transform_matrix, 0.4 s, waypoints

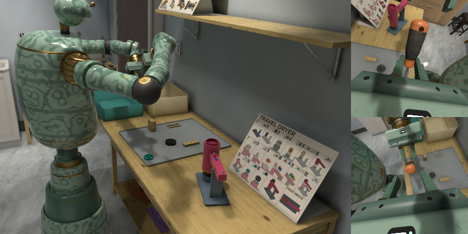R 364 -146 437, 0 71 -71, 100 0 0, 56. L 367 -58 352, 0 -71 -70, -100 -1 0, 26. Base. Camera -168 -1437 792, 43 82 -38, 89 -45 3
right matrix: -0.002 1.000 -0.004 0.364 0.705 0.004 0.709 -0.146 0.709 -0.001 -0.705 0.437; gripper: 0.056
left matrix: 0.009 -1.000 0.004 0.367 -0.702 -0.009 -0.712 -0.058 0.712 0.004 -0.702 0.352; gripper: 0.026
base: 0.000 0.000 0.000

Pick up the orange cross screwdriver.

right matrix: -0.003 1.000 -0.003 0.365 0.726 0.004 0.687 -0.133 0.687 0.000 -0.726 0.427
left matrix: 0.011 -1.000 0.004 0.367 -0.703 -0.011 -0.711 -0.058 0.711 0.005 -0.703 0.352; gripper: 0.000
